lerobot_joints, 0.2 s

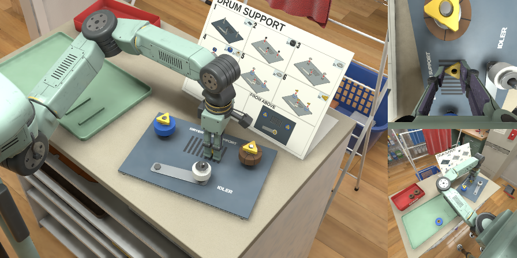R joints -13 108 80 102 70 96 -18, 588 -314 38, 0 0 -100, -96 -27 0, 32. Torso joints 578. Base. Camera -75 -801 980, 52 44 -73, 65 -76 0
{"j1.pos": -13.1, "j2.pos": 108.1, "j3.pos": 79.6, "j4.pos": 102.1, "j5.pos": 70.1, "j6.pos": 96.0, "j7.pos": -17.6, "grip.pos": 27, "t1.pos": 578.4, "forward.pos": 0.0, "left.pos": 0.0, "turn_left.pos": 0.0}

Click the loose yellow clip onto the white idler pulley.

{"j1.pos": -12.6, "j2.pos": 110.0, "j3.pos": 77.7, "j4.pos": 100.5, "j5.pos": 67.9, "j6.pos": 97.9, "j7.pos": -17.5, "grip.pos": 0, "t1.pos": 578.4, "forward.pos": -0.2, "left.pos": -0.1, "turn_left.pos": 0.0}
